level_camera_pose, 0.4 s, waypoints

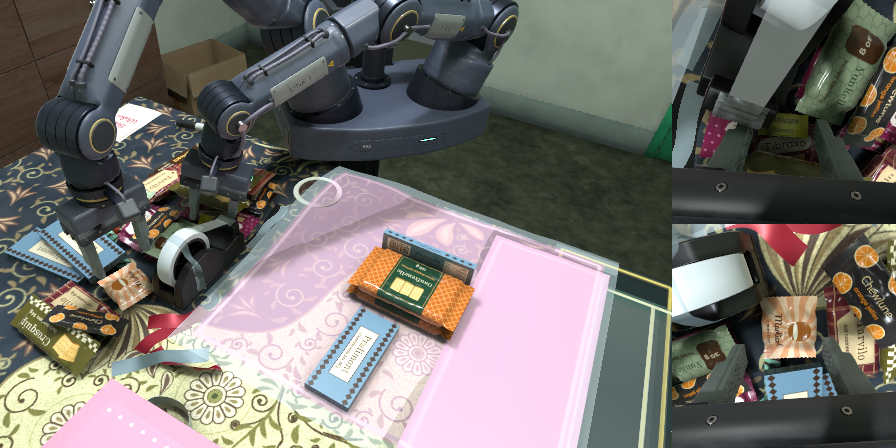R -302 563 543, 0 100 0, -63 1 -77, 68. L -194 598 683, -21 98 3, -97 -21 11, 54. Camera 1360, 3 66 75, 100 -5 0
R424641386500600500437501423068 L452650421479598503403479511054

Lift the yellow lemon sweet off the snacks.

L451650421479598503403479510048
